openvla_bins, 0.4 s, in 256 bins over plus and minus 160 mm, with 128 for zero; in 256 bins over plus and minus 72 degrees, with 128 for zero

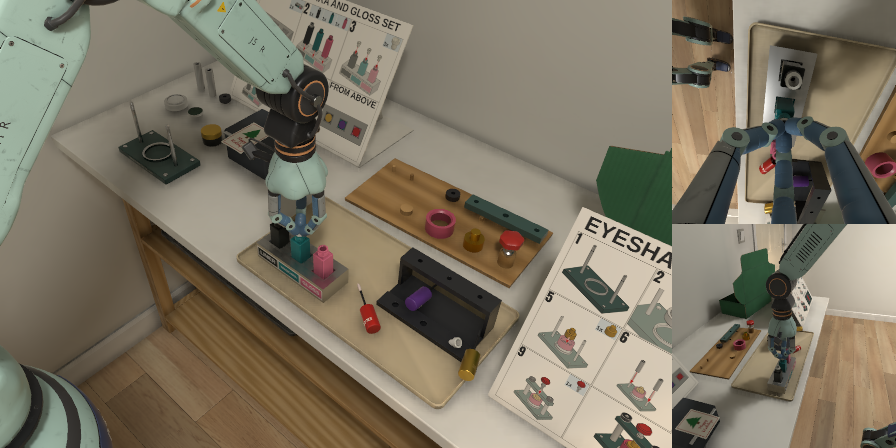R -59 3 964, 0 73 68, 89 -31 33, 1, tips 0 -7 147, 9 5 147, -7 4 147. Base. Camera 766, 0 -73 -68

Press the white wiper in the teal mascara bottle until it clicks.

130 123 123 128 128 128 0 128 118 130 137 133 131 118 134 131 128 128 128
